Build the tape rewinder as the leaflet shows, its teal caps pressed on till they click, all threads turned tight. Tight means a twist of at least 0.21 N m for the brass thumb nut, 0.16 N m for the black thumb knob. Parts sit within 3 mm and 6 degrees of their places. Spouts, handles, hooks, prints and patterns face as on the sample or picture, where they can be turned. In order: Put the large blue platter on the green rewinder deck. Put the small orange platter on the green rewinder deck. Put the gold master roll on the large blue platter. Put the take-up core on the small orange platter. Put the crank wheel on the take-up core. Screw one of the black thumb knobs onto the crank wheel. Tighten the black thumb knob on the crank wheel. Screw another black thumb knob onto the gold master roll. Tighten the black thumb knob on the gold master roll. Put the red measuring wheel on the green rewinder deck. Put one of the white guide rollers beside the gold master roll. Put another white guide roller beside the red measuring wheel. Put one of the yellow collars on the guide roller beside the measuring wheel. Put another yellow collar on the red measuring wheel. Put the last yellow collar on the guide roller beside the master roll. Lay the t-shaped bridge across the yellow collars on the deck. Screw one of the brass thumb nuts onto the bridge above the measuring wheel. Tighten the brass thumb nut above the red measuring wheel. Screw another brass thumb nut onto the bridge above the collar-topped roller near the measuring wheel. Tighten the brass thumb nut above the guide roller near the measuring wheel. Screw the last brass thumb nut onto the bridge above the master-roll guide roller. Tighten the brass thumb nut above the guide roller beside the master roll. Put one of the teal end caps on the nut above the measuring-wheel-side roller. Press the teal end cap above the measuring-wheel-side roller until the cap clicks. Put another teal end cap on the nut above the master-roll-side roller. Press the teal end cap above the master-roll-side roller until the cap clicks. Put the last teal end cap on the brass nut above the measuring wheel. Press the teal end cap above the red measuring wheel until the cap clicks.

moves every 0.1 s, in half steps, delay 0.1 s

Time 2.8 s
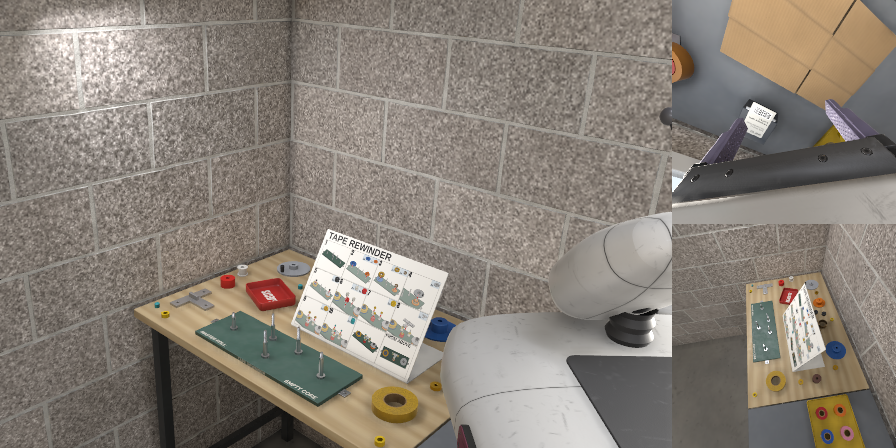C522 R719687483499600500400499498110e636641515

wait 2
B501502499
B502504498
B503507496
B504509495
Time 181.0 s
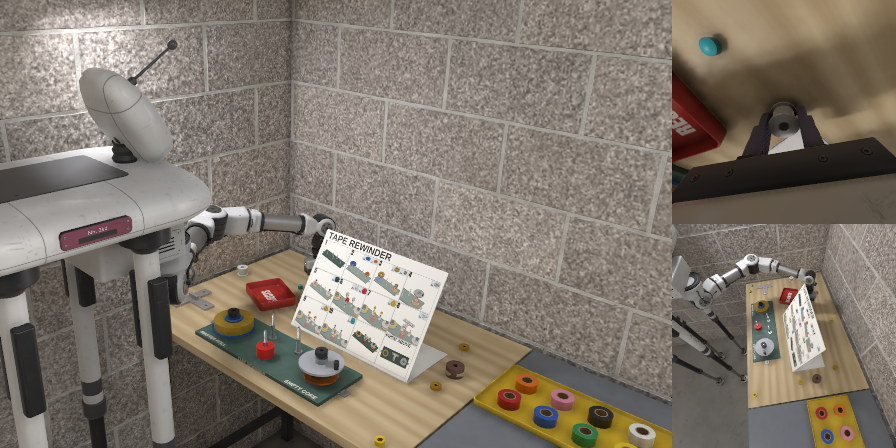C522 R498745726503599489597500525035e417671691

R423440509500526500500
R416434498500532500500
R418432479500538500500
R425436459498540501500
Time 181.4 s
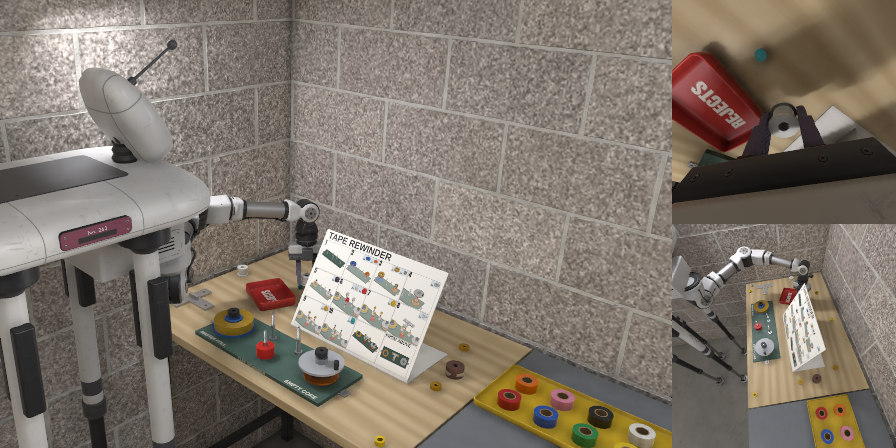C522 R482732726501599489600499505035e402663691

R436442436498542501500
R449450420498542501500
R463460405498544501500e440474483
R473470399498544501500e453482485
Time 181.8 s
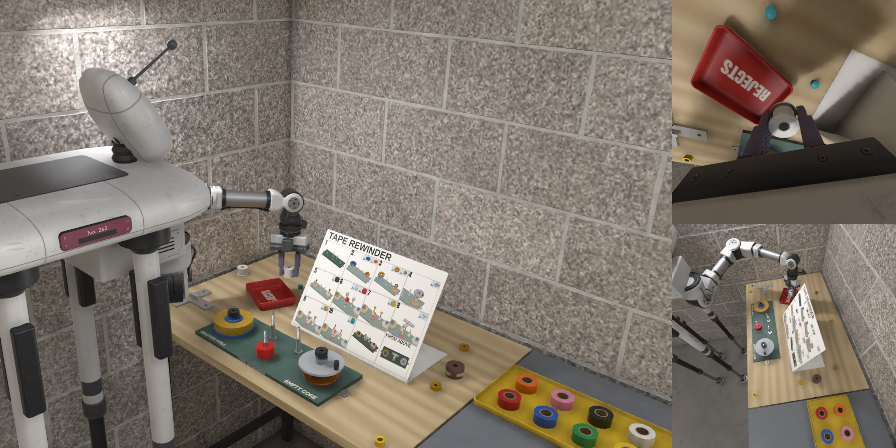C522 R471722711497599489597500476035e388656688

R484476392498544501500e465484488
R489482390498544501500
R495488388498544501500
R497494389497542500500
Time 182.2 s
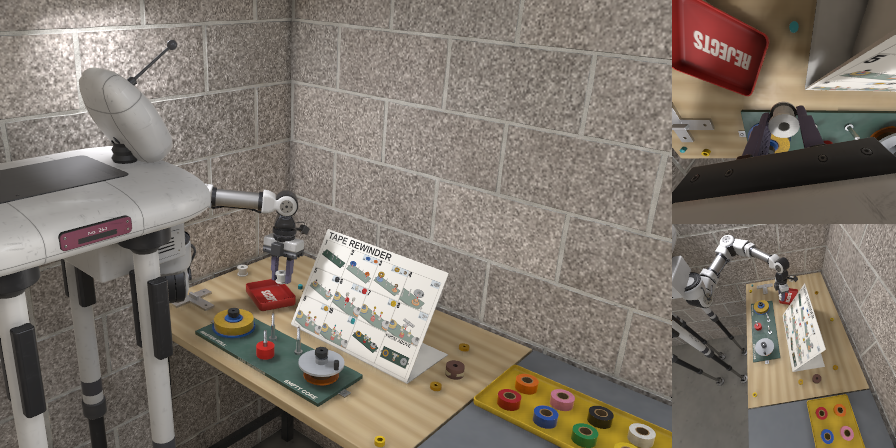C522 R468718689494599491585500447035e383653686

R497498389497538500500
R496502392500536500500
R494504402500532500500
R492506414500526500500
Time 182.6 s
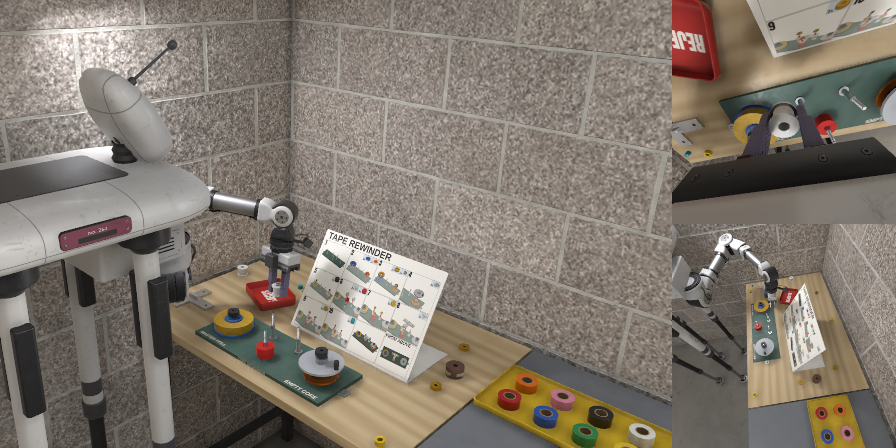C522 R467718668491599493569501428035e383651685

R491506441497516500500
R491504465497508500500
R495502485
R498502494500502500500
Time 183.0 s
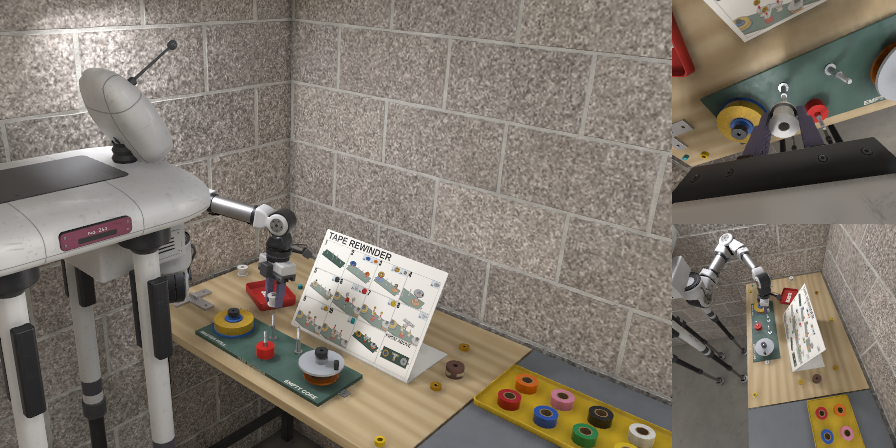C522 R465719660491599492563500422035e384651685

hold
hold
R500500500
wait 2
R499514498
R497530500
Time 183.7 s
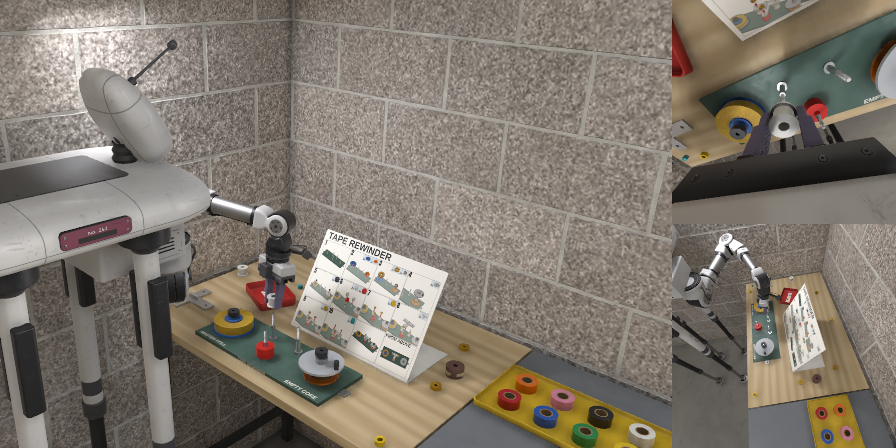C522 R465720659491599493563500422035e384651686

R497550500
R499560498e505534509
R499558498
R500548500
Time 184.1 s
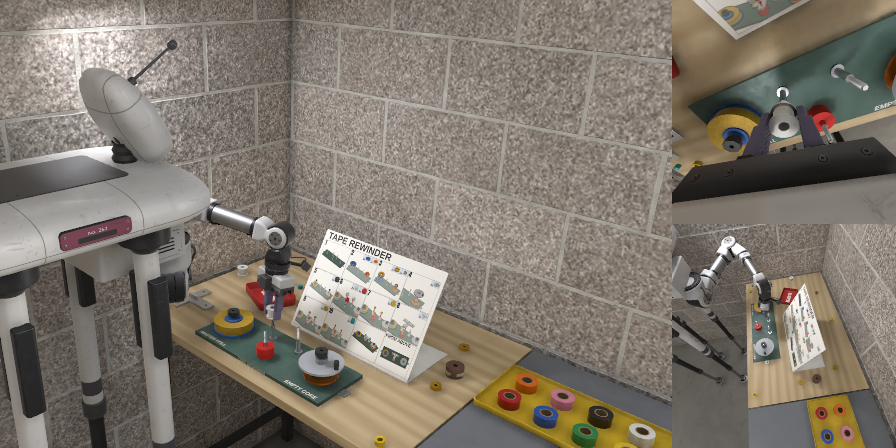C522 R465729659491599492563500422035e384655687

R501538502
R500534500
R500540500
R500546500
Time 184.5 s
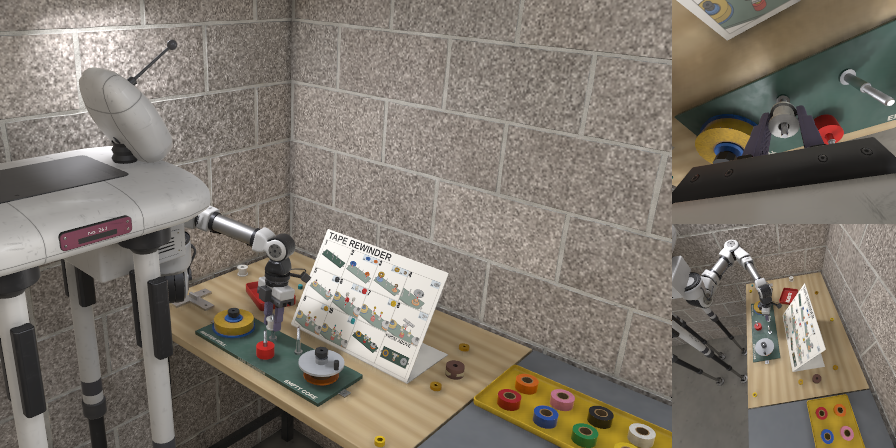C522 R465737659491599492562500422035e385660688

R500540500
R500526500
R500512500
hold
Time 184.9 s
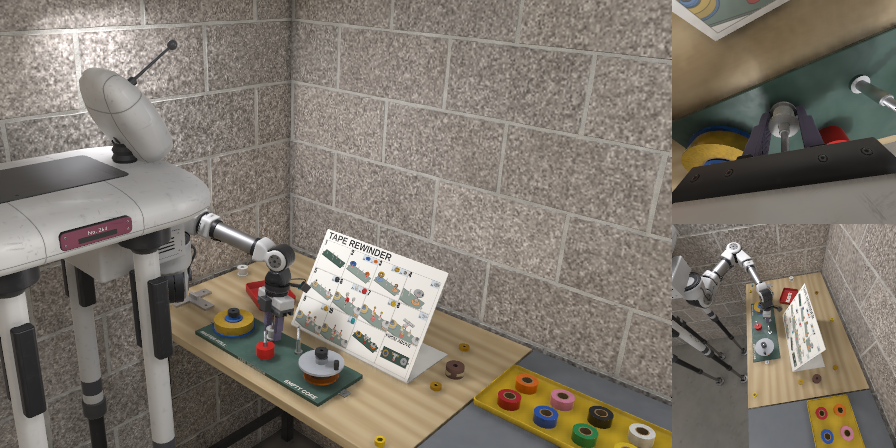C522 R465744659491599492563500422035e386664689

R500502500
hold
hold
R500502500500500500514
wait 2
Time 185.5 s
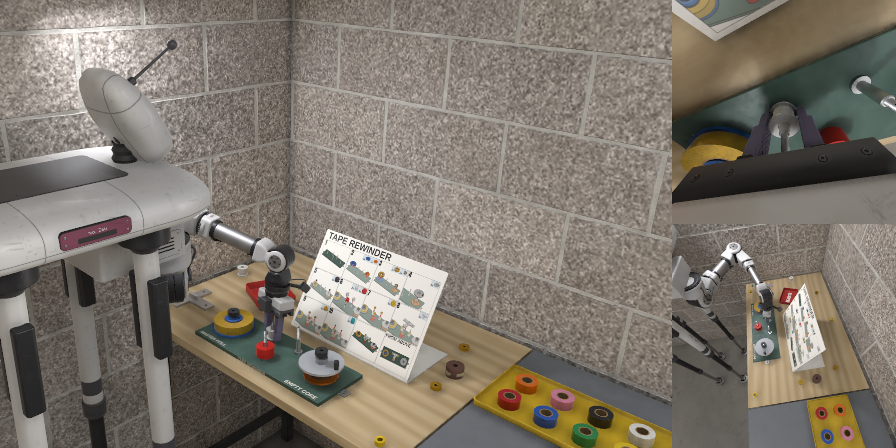C522 R465744659491599492563500422045e387664689

hold
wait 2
R500484500
R500466500
R500450500
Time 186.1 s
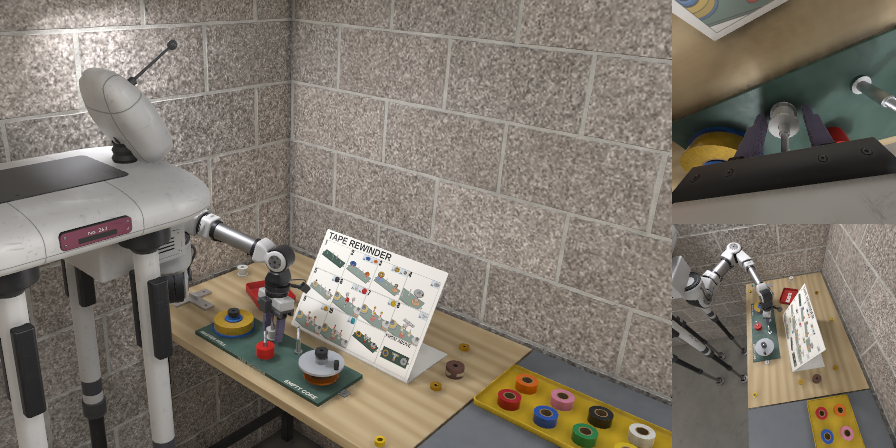C522 R465743659491599492563500422049e386662688

R504446505500502500509
R519454525500512500500
R533466551500524500500
R531476579500538500500
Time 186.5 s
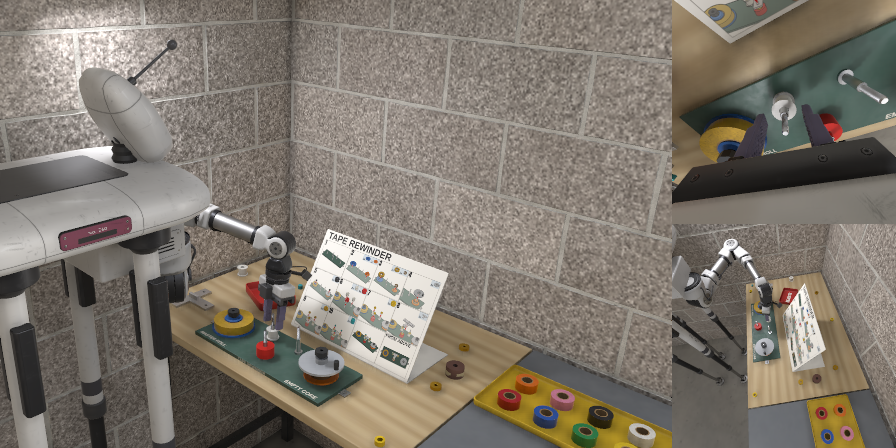C522 R467733662491599493558500419056e387658688

R520480599500548500500
R501484611502554499500
R486488612502558496500
R474494610503560495500
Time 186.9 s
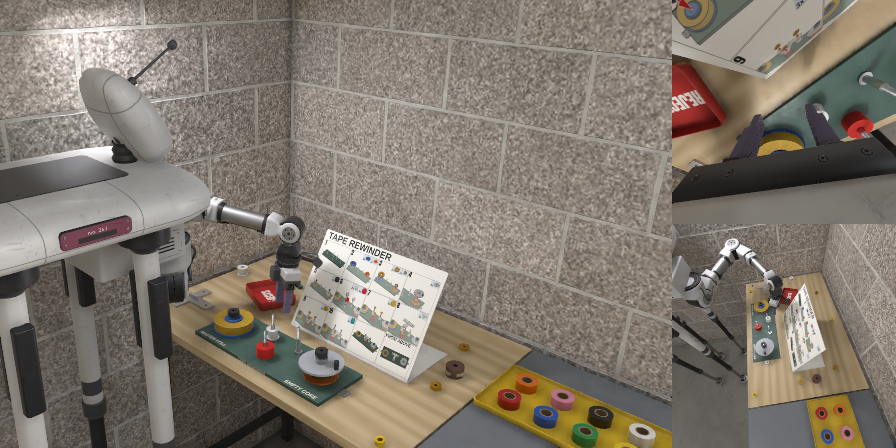C522 R471729679490599496533499406058e388658688

R467496605502560493500
R462500602502560493500
R459502599502560493500
R456504599500560494500e462524490
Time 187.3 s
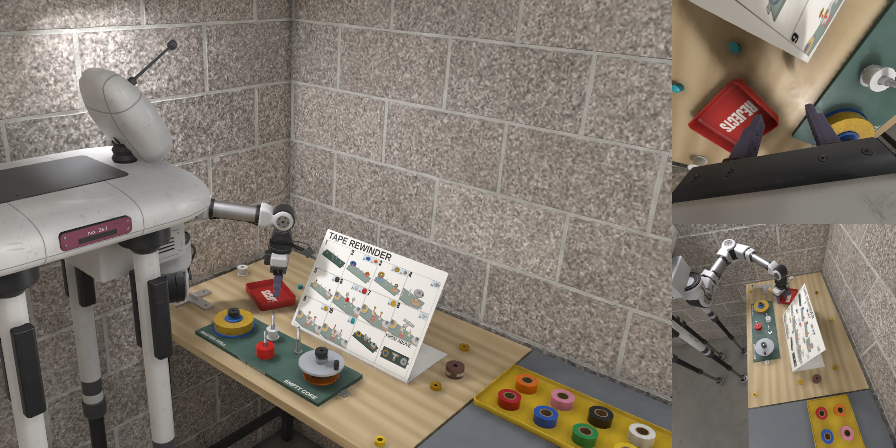C522 R463729703494600500488500401058e378661686

R453506599499558493500
R450508601498556494500
R449508600499554496500
R446510600500550497500
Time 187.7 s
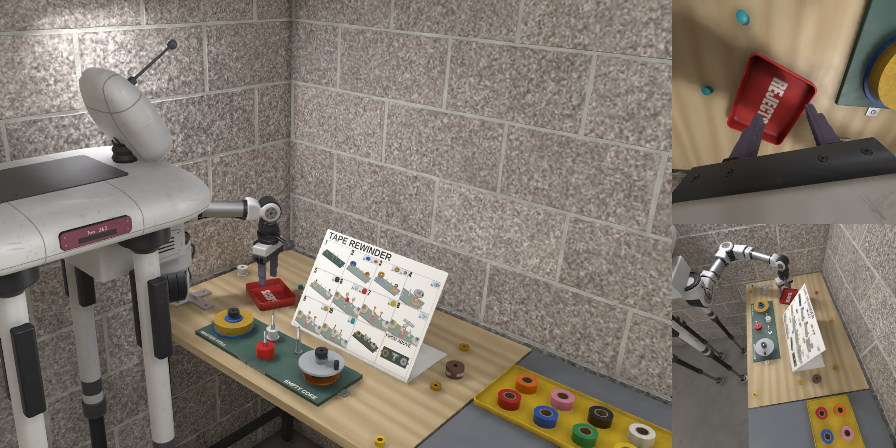C522 R454730723499600500451500413058e373666684

R446512600500540497500
R445516598500524500500
R445518598500510500500
R448520598
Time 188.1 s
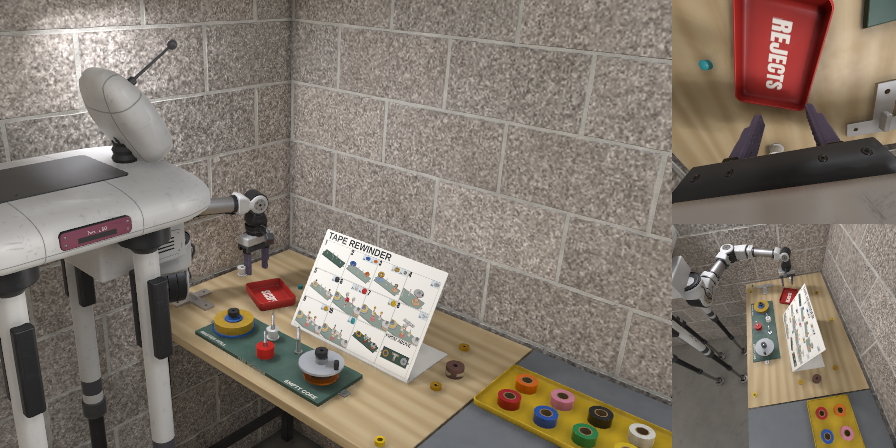C522 R443732743500600500432500427058e375669685

R448522598
R455524589
R463526577
R478520554
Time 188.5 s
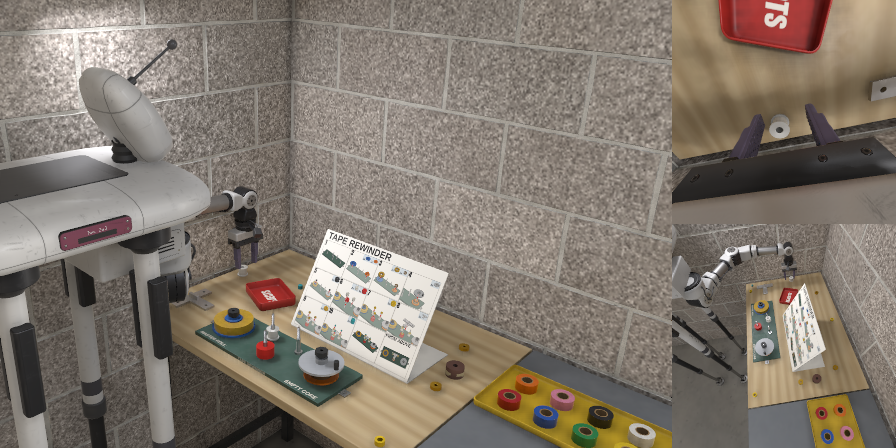C522 R433737761501600499432500427058e383673688

R488512535
R496506517
R499502508
hold
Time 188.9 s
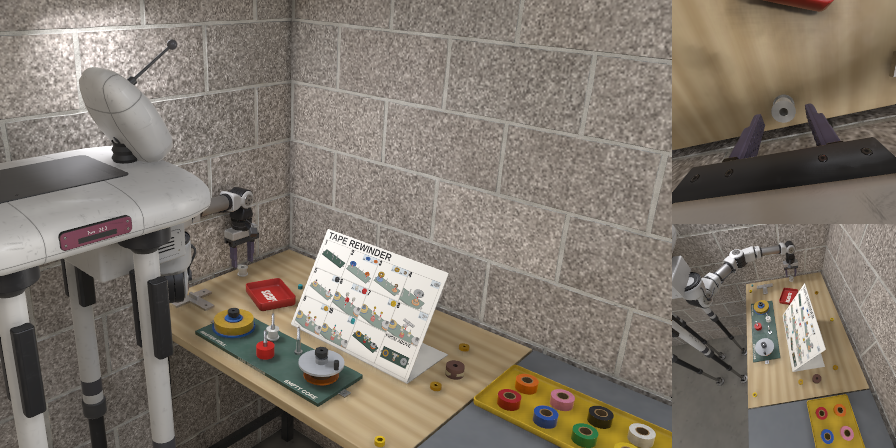C522 R431739768501600500432500427058e387674689

R501500502
hold
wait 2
R499512498
R499526498
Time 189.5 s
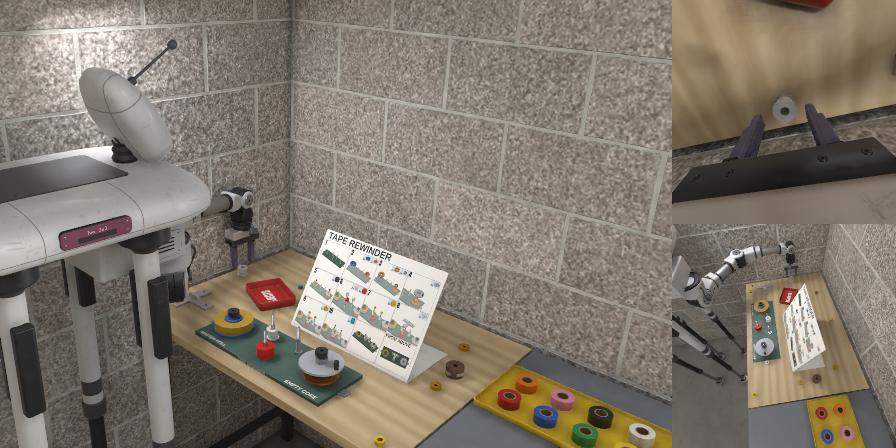C522 R431739768500600500432500427058e387674689

R499538498
R500540500
R499532498
R500522500500500500460
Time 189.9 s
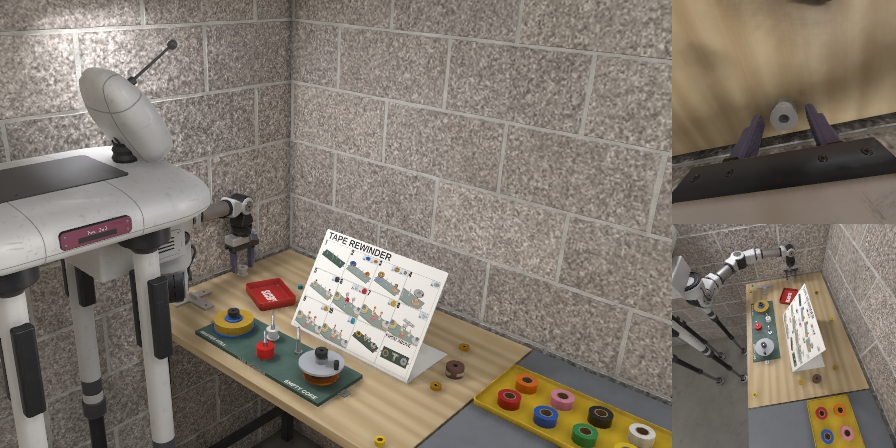C522 R431746768500600500432500427058e387677689

R500512500500500500460
R500506500500500500460
hold
hold
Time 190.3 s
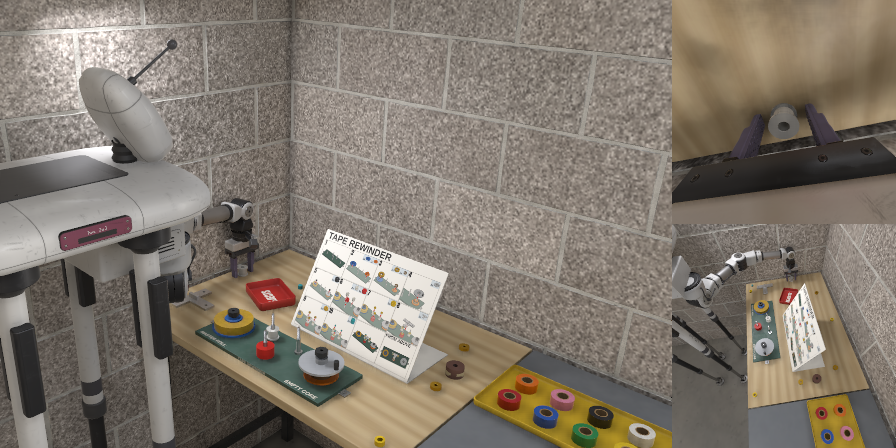C522 R431749768500600500432500427053e388679689

R500500500500500500460
R500500500500500500490
R500500500500500500490
R500500500500500500490
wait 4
R502484499
R503466492500502500500
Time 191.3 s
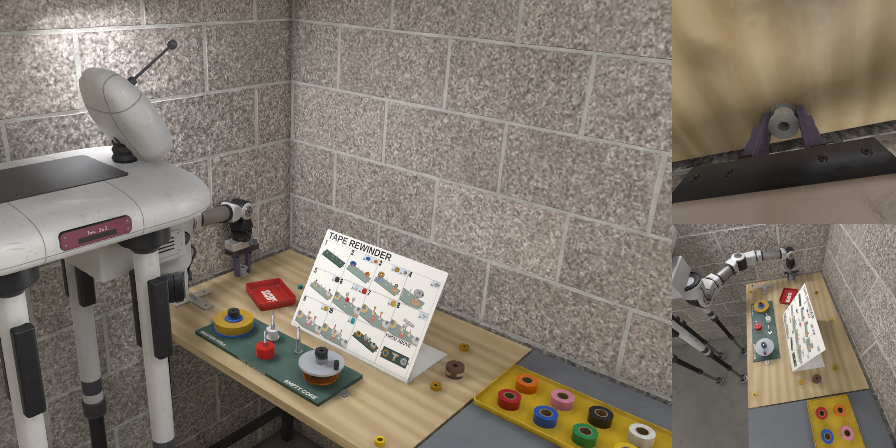C522 R431749768500600500432500427035e387679689

R512440471500508500500
R522428449500514500500
R532424427500518500500
R537434412500520500500
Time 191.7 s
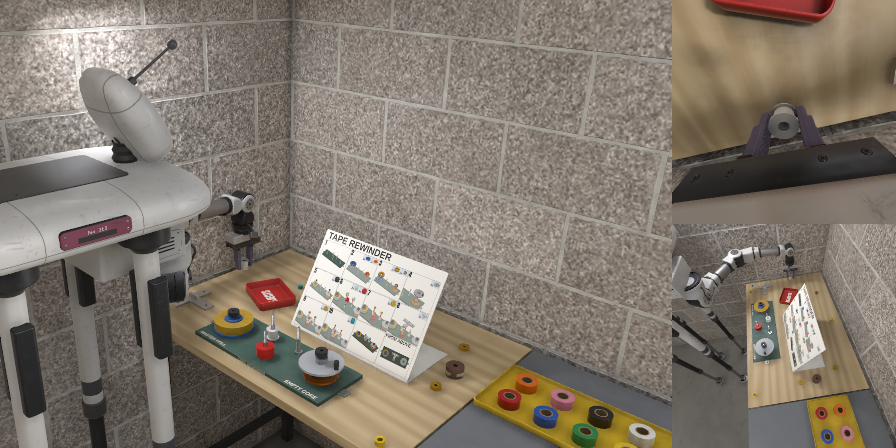C522 R433737761500600501427500431035e380671687

R542446402498520501500
R544456398497522500500
R547464396497522500500
R547468393499524498500e477486488
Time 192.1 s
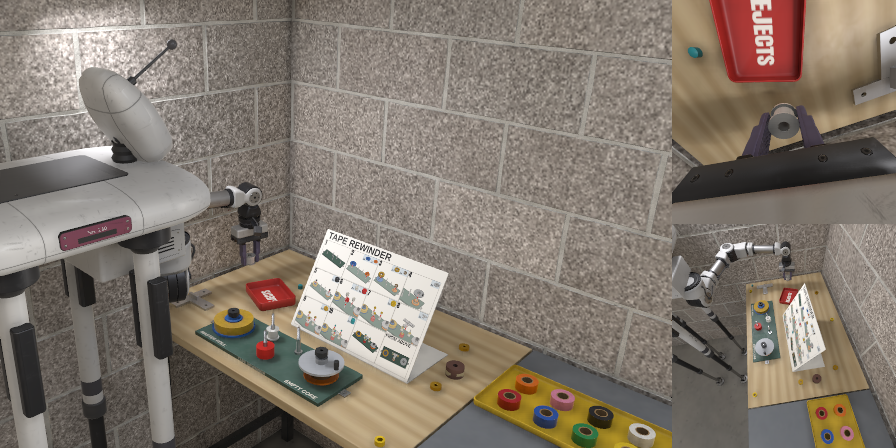C522 R441727744500600501419500441035e373666684

R546474391499524498500
R546478391497524500500
R547482390498526501500
R550484390498526501500
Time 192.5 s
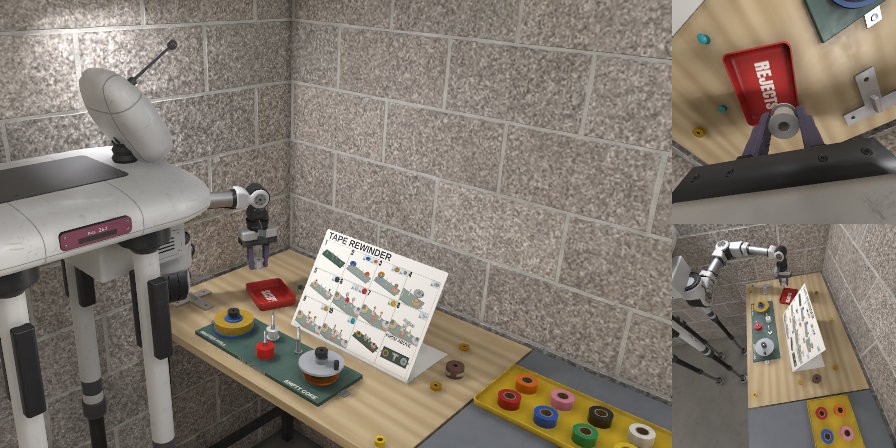C522 R449722723500600501411500455035e369662682

R549488389499526498500
R547490390499526498500
R547492390499524498500
R549492391498524501500
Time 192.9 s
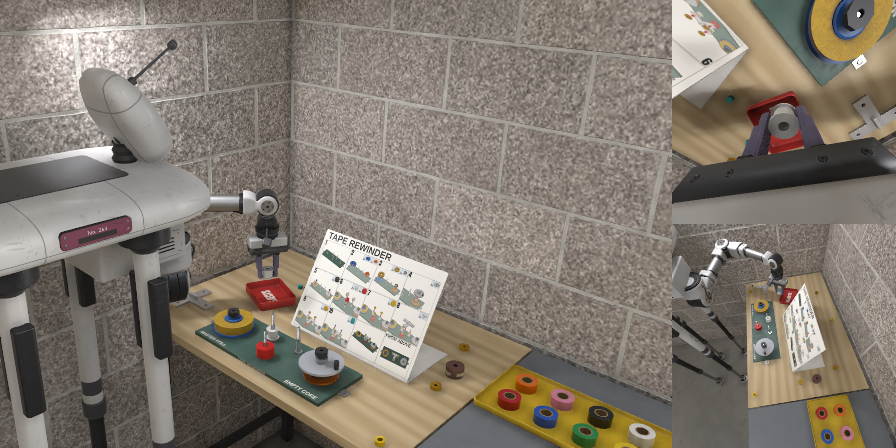C522 R460719698500600501403500474035e372659683

R548496390498524501500
R548496390500524500500
R549498389499524498500
R547500390499522498500
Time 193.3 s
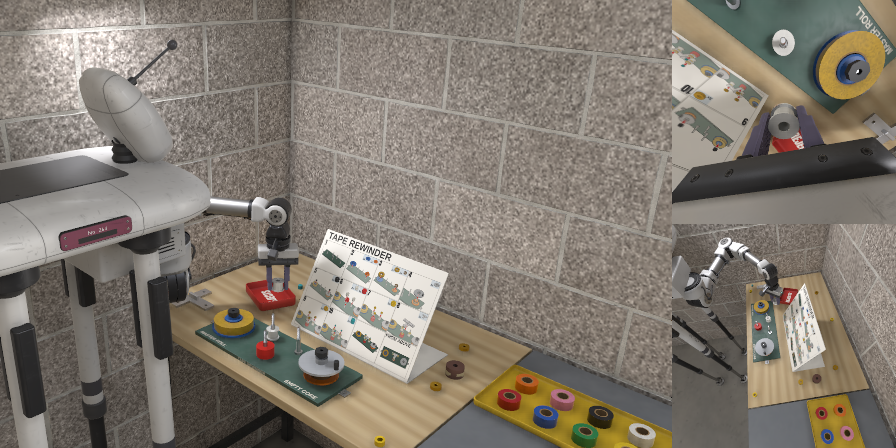C522 R469718676500600501401500490035e382657686

R548504390497522500500
R547504393500520500500
R544504401500518500500
R537504412500514500500
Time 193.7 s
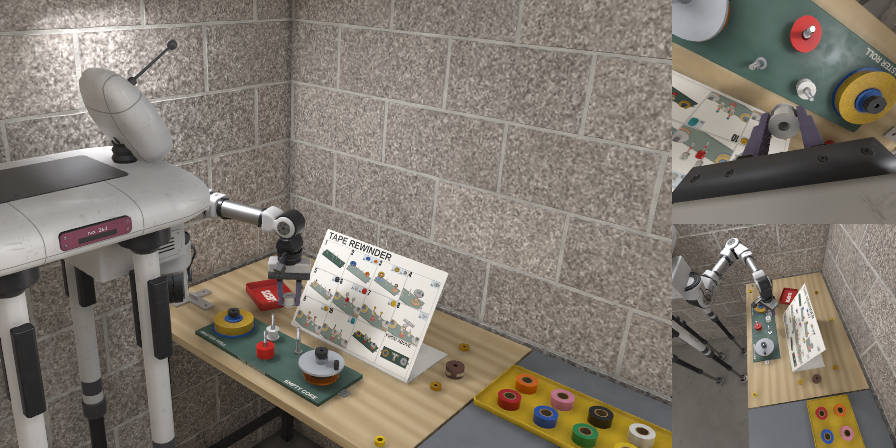C522 R478718657500600500400500503035e394656689

R526504438497510500500
R517504462
R508502482499502498500
R503500492
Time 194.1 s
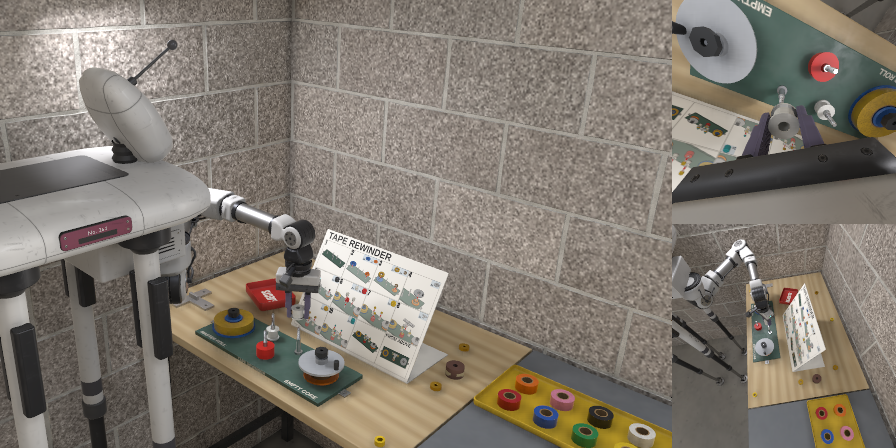C522 R483719644500600500401500511035e406655690

R500500497
hold
hold
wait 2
R501514502
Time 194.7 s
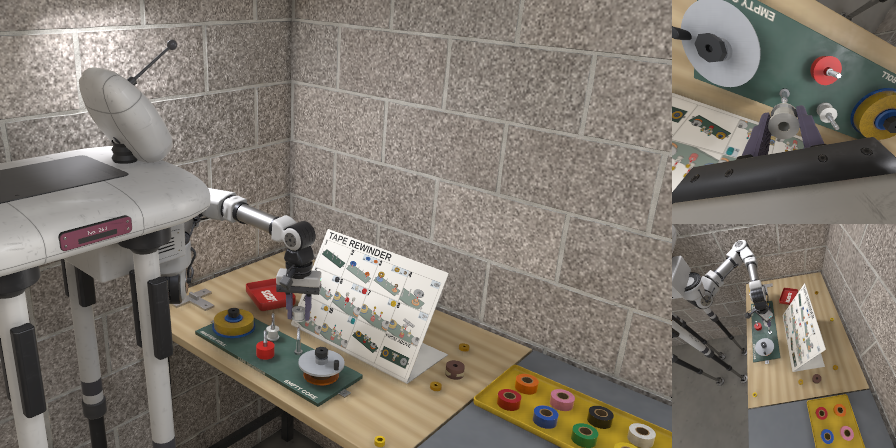C522 R484719643501600500401501511035e407655690

R501530504
R501550504
R500560503
R500558500
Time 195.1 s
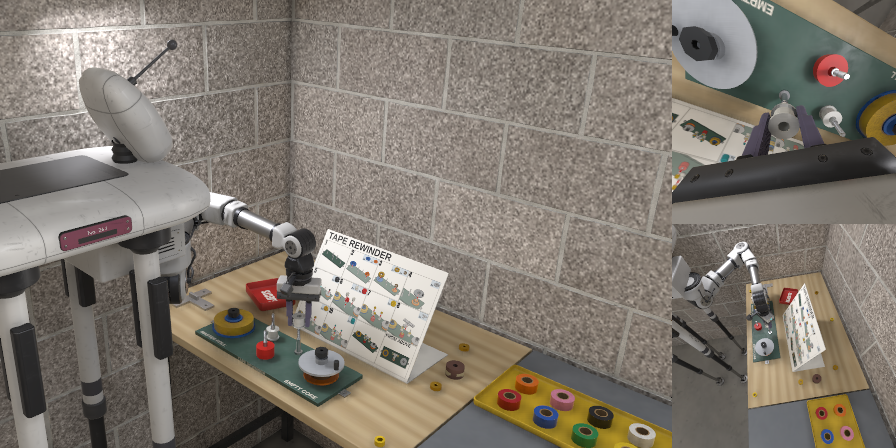C522 R484728643500600500401500511035e408659691

R500548500e510532502
R500538500501500502500
R500534500
R500540500
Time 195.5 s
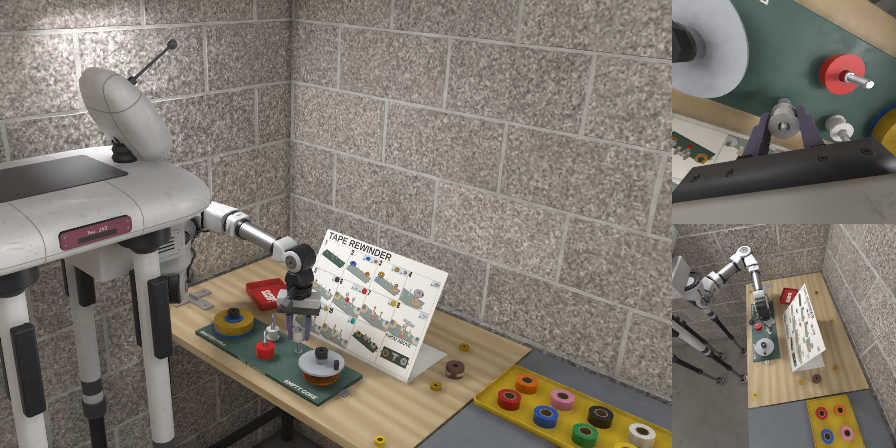C522 R484737643500600500401500511035e409664691

R500546500
R500540500
R500526500
R500512500
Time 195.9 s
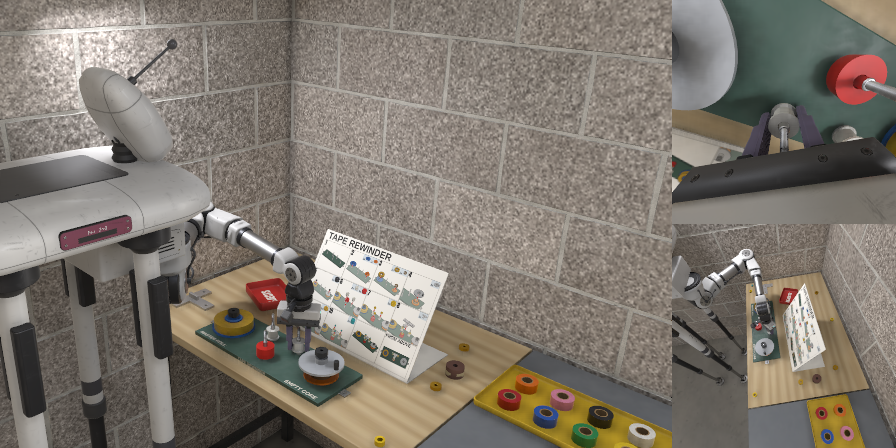C522 R484744643500600500401500511035e410668692

hold
hold
R500502500500500500514
hold
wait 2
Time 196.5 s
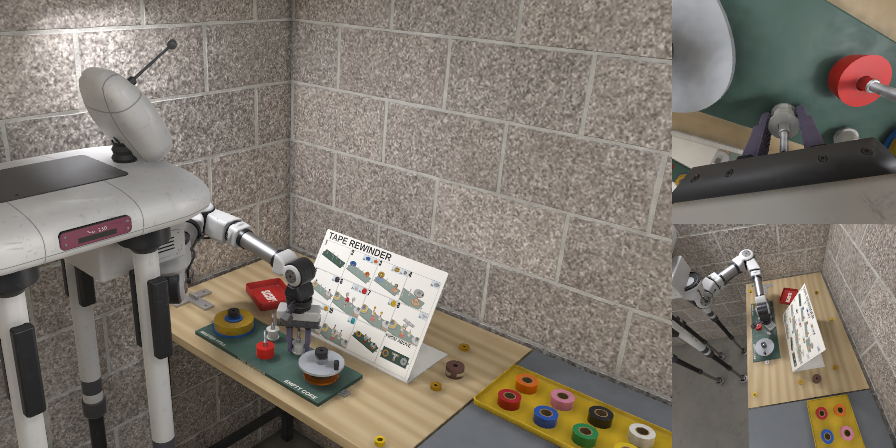C522 R484744643500600500401500511035e410668692

hold
hold
R500500500
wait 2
R500482500
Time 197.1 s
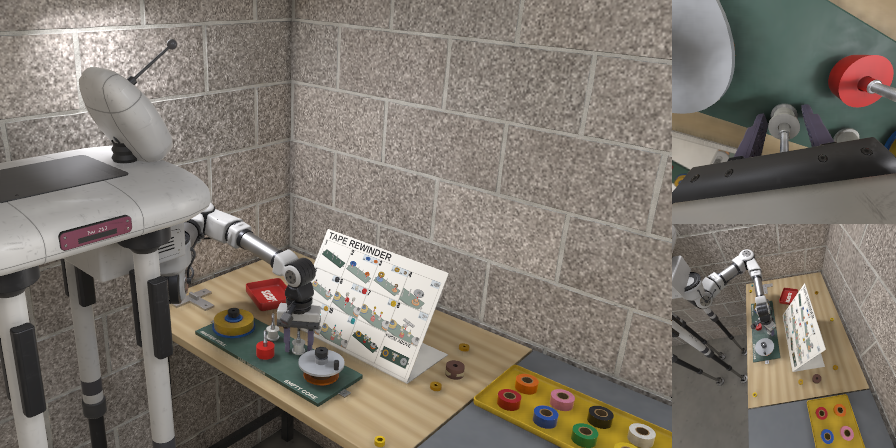C522 R484745643500600500401500511049e410669692

R500460500
R501426502
R504402502500502500497
R507386505
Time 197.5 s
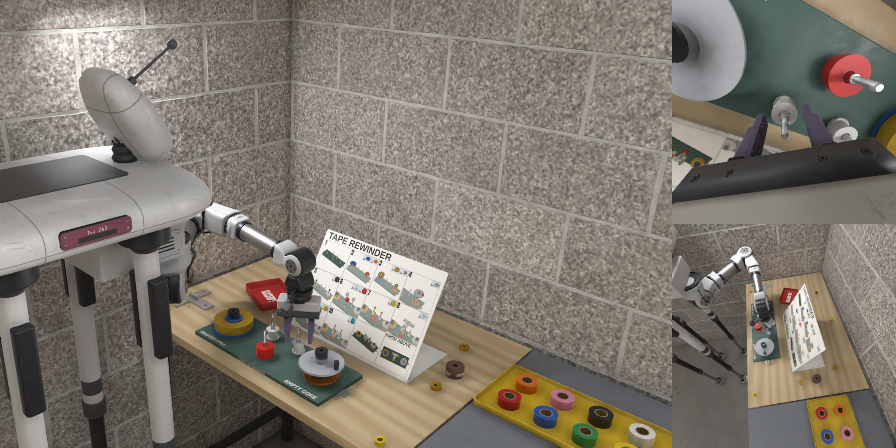C522 R484732644500600501401500511049e409661691

R509384508
R513382512498502501500
R517382514
R524384519500502500500
